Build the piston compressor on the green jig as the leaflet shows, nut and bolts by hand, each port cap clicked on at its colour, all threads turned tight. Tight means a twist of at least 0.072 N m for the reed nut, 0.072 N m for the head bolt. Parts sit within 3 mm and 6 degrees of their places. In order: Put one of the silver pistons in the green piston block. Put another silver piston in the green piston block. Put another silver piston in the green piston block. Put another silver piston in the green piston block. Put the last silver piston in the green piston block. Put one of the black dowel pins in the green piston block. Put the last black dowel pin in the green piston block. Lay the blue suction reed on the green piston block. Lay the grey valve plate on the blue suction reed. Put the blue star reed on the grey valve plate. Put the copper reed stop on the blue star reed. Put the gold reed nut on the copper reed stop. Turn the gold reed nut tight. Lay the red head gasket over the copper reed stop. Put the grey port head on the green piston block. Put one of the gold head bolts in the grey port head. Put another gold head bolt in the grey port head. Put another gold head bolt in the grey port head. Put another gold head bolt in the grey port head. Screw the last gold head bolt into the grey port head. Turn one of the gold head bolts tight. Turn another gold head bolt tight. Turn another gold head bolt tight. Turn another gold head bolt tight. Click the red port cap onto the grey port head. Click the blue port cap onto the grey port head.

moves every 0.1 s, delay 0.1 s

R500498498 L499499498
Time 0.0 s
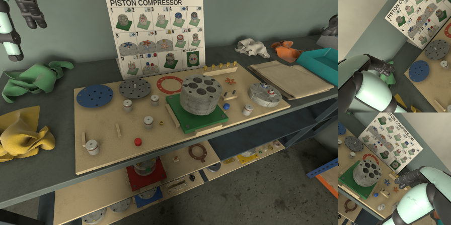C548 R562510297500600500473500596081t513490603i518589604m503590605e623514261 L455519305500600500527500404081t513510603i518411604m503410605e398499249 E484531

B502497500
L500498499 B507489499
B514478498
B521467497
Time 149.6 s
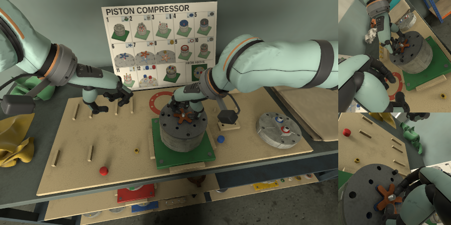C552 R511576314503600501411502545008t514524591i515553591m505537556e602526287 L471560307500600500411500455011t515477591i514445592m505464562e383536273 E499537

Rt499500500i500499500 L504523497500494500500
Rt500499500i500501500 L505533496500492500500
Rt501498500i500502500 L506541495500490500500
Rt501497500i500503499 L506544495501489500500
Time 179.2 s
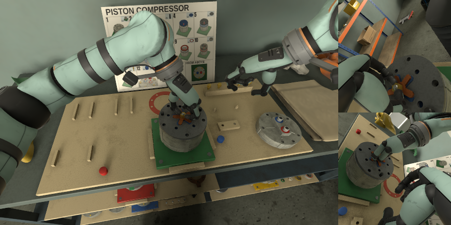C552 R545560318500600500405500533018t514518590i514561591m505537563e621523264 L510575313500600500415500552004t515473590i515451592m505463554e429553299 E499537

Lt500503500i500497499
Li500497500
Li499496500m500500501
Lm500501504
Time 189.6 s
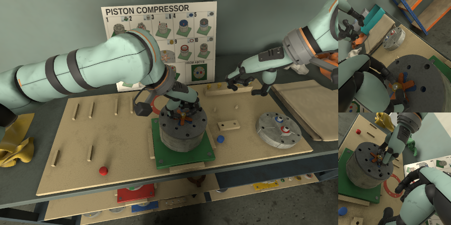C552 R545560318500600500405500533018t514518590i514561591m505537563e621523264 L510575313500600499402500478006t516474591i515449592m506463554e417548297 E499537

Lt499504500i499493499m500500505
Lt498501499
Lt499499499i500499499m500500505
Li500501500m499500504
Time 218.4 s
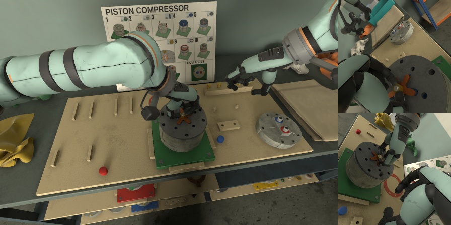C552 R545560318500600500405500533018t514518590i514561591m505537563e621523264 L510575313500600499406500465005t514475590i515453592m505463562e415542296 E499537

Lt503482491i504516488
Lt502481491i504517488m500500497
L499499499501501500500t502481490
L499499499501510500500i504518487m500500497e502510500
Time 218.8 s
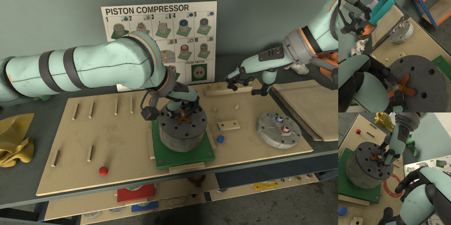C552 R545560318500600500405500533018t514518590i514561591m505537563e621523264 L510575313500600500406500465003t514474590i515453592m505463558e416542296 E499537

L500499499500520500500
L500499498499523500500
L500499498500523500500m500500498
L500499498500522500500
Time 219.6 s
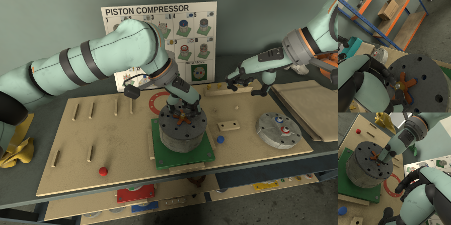C552 R545560318500600500405500533018t514518590i514561591m505537563e621523263 L510575313500600499403501523003t515473591i515452592m505463553e421548297 E499537

Lt500486492i503515490
L498499496t502496498i501505497
Lt502501500i500499500m500500501
Lt502503500i500498500
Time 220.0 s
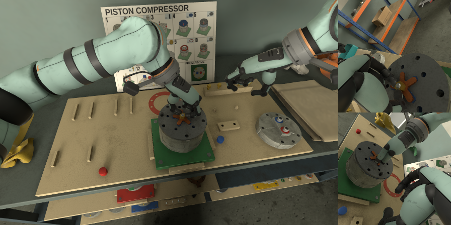C552 R545560318500600500405500533018t514518590i514561591m505537563e621523263 L510575313501600500405501530003t513473591i515453592m505462553e422549298 E499537

Lt502503500i500497500
Lt501503500i499497500
Lt500505500i499493499m500501501
Lt499505500m500501504
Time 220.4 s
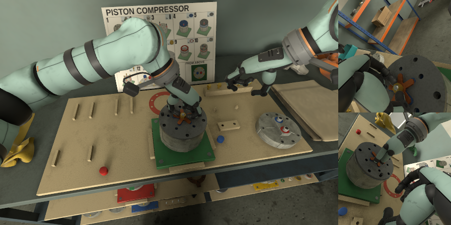C551 R545560318500600500405500533018t514518590i514561591m505537563e621523264 L510576313500600500405500530010t515477591i515448592m505463554e423549298 E499537

Lt499502500m500501506
Lt500498500i500499500m500500506
Lt500497500m500500504
Lm500500503
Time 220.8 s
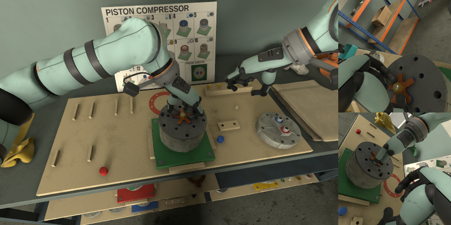C552 R545560318500600500405500533018t514518590i514561591m505537563e621523264 L510576313500600500404500530013t514479591i514444592m505464560e423549298 E499537

hold
hold
L496490504500497500500t499503500i499496500
L491482510500494500500
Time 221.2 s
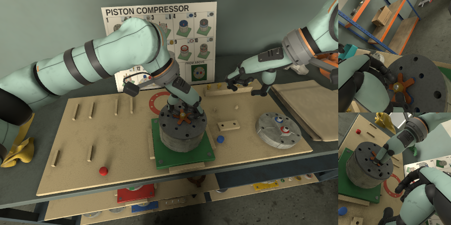C552 R545560318500600500405500533018t514518590i514561591m505537563e621523264 L510575313500600500404500529011t514478591i514444592m505464562e423549298 E499537

L482483520500488500500
L474488531500481500500
L471493536500478500500t500501500
L471500536500478500500
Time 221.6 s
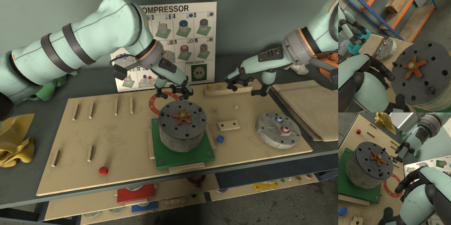C552 R545560318500600500405500533018t514518590i514561591m505537563e621523264 L502569325500600500400500507016t514480591i514440592m505464562e417544297 E499537

L475515531500477500500
L480529525501476500500
L485538519501476501500
L488543513501477501500
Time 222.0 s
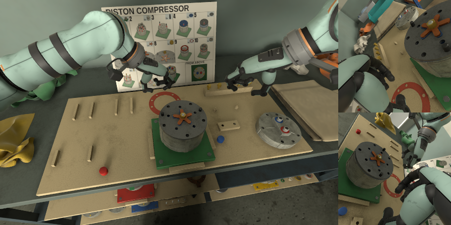C552 R545560318500600500405500533018t514518590i514561591m505537563e621523264 L492578338500600499404500471017t514481591i514440592m505464562e410546294 E499537

L490543511501479500500
L491541510501481500500
L493533507501484500500
L495524505501488500500
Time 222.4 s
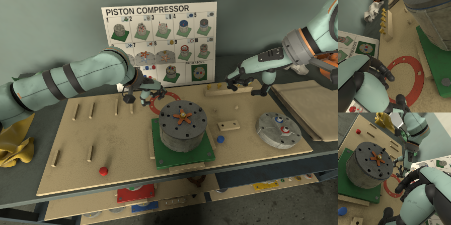C552 R545560318500600500405500533018t514518590i514561591m505537563e621523264 L487597344500600499418499443017t514481591i514440592m505464562e407554291 E499537

L498513502501494500500
hold
L500499498
L499498498500500500500
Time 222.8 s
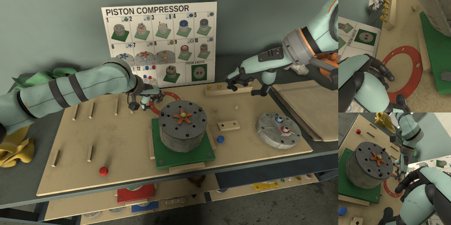C552 R545560318500600500405500533018t514518590i514561591m505537563e621523264 L487602345500600500423500437017t514481591i514440592m505464562e407558291 E499537

L500499499
L501505500
L501511500
L501513499
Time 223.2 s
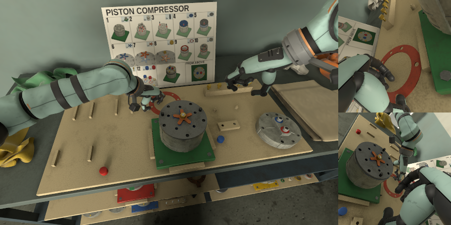C552 R545560318500600500405500533018t514518590i514561591m505537563e621523264 L487604346500600500423500437017t514481591i514440592m505464562e407559291 E499537

L500510499
L499505499
hold
Lt501495500i501504501
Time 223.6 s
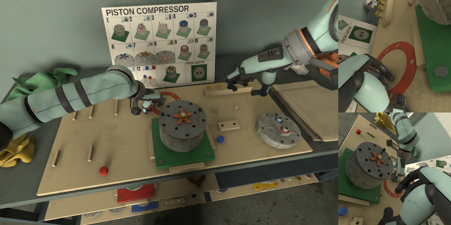C551 R545560318500600500405500533018t514518590i514561591m505537563e621523264 L487607346500600500423500437017t514481590i514440591m505464562e408561291 E499537

hold
hold
Li500504501
L499502498i500504501
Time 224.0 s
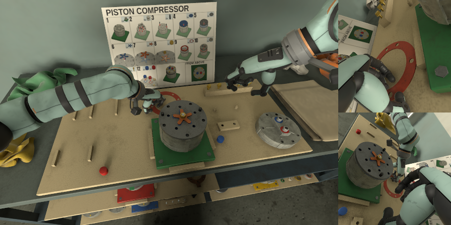C551 R545560318500600500405500533018t514518590i514561591m505537563e621523264 L487608346500600500423500437010t514477590i515444591m505464562e408561291 E499537

Lt500498500i500504501
Lt500498500i500504501
Lt500497500i500504501
Lt500497501i500504501
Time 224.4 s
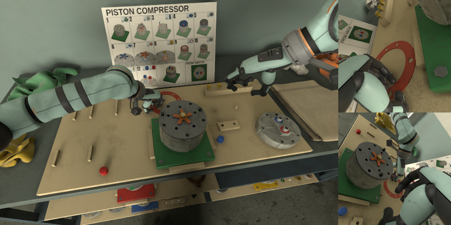C551 R545560318500600500405500533018t514518590i514561591m505537563e621523264 L487608346500600500423500437007t514475590i515448591m505464562e408561291 E499537

Lt500499500i500501500
Lt501497498i501503498m500500498
Lt501494497i501506497m500500497
Li501506498
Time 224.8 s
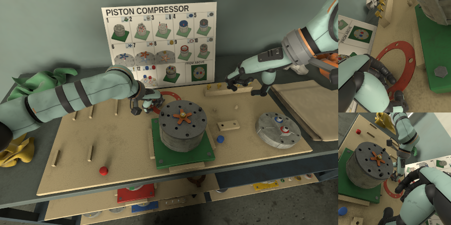C551 R545560318500600500405500533018t514518590i514561591m505537563e621523264 L487608346500600500423500437007t514475590i515448590m505464561e408561291 E499537

Lm500500497
Lm500500497
hold
Lm500500497
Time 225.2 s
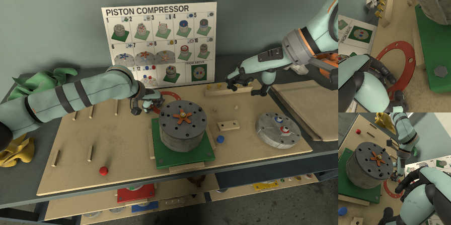C551 R545560318500600500405500533018t514518590i514561591m505537563e621523264 L487608346500600500423500437007t514475590i515448591m505464557e408561291 E499537

L499501499
L499498499
L499495499m500500498
L500491499m500499498
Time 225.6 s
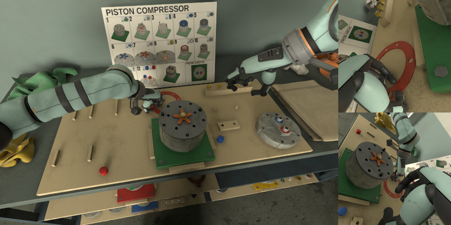C552 R545560318500600500405500533018t514518590i514561591m505537563e621523264 L487607346500600500423500437007t514475590i515448591m505464555e408561290 E499537

L500490498t500497499i500504499
Li500503499m500499500
Lm500500501
hold
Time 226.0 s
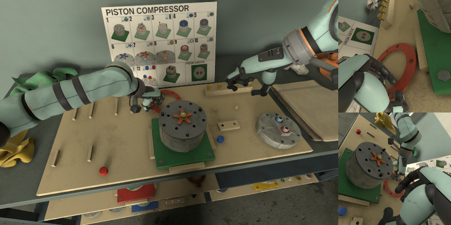C552 R545560318500600500405500533018t514518590i514561591m505537563e621523264 L487605345500600500423500437007t514475590i515448592m505463553e407560291 E499537

Lm500500501
hold
hold
L500498499
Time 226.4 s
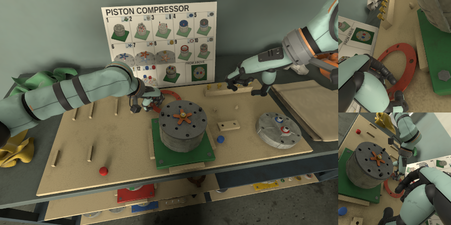C552 R545560318500600500405500533018t514518590i514561591m505537563e621523264 L487605345500600500423500437007t514475590i515448592m505463554e408560291 E499537

L500499500
hold
hold
hold
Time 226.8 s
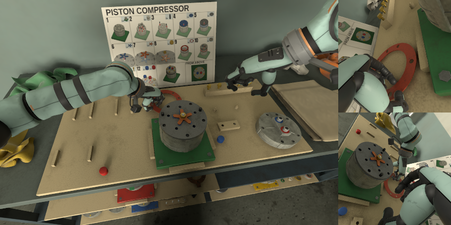C552 R545560318500600500405500533018t514518590i514561591m505537563e621523264 L488605346500600500423500437007t514475590i515448592m505462555e408560291 E499537

L500486499
L500472499
L499463498500499500500
L499457498
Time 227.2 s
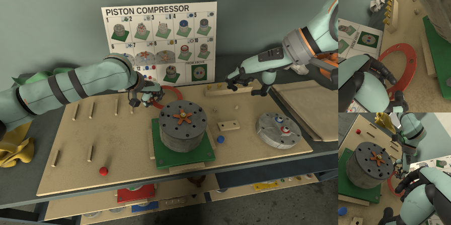C552 R545560318500600500405500533018t514518590i514561591m505537563e621523264 L488597346500600500423500436007t514475590i515448592m505462555e407556291 E499537

L499455499500499500500
L500455498500499500500
L502456494500498500500i501504498m500500501
L504459487
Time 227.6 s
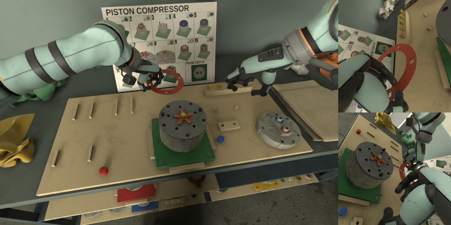C552 R545560318500600500405500533018t514518590i514561591m505537563e621523264 L488578345500600500424500435007t514475590i515448592m505462555e407545293 E499537

L507467476500499500500
L509476466500498500500t501496499i501505498
L511486461m500500499
L512495458499499500500t501494498i501506497m500500498
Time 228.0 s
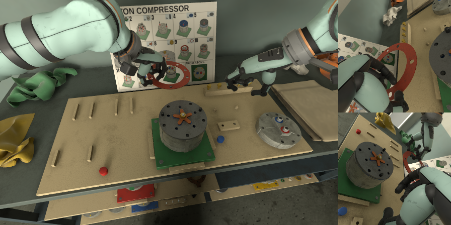C552 R545560318500600500405500533018t514518590i514561591m505537563e621523264 L491565334500600501426501433007t514475591i515449592m505462555e406536292 E499537

L513498457499499500500
L513499457499499500500t501492497i501507496
L513499457m500500499
L512500460499499500500
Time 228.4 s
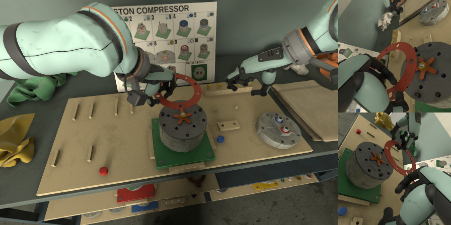C552 R545560318500600500405500533018t514518590i514561591m505537563e621523264 L497565315500600500427500432007t514475591i515449591m505462554e406530291 E499537

L508507470
L505512482
L502508492500499499500
hold
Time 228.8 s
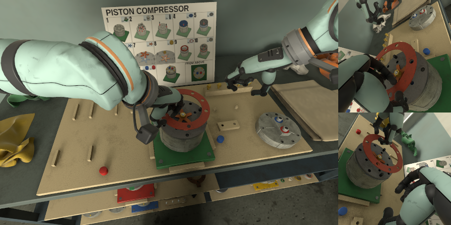C552 R545560318500600500405500533018t514518590i514561591m505537563e621523264 L500569304500600500428500430007t514475591i515449591m505462553e409529293 E499537

hold
hold
L499503498498500500500
L498507499497500499500
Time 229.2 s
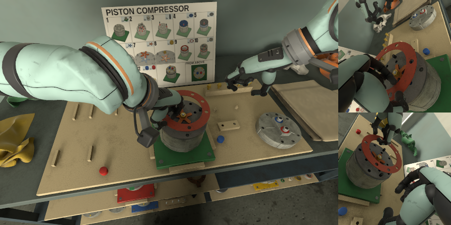C551 R545560318500600500405500533018t514518590i514561591m505537563e621523264 L500569304501600500428500430007t514475591i515449591m505462553e409529293 E499537

L498508499497500499500
L499508499497500499500
L499505499
L499502498
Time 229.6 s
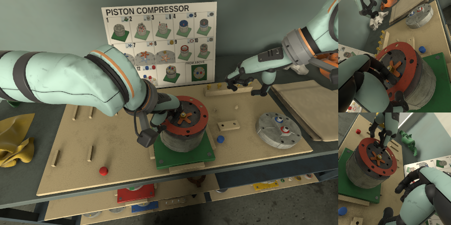C552 R545560318500600500405500533018t514518590i514561591m505537563e621523264 L500573304502600495428498430007t514475591i515449591m505462553e408532293 E499537

L500502498
L500503499
L499504499
L499504499
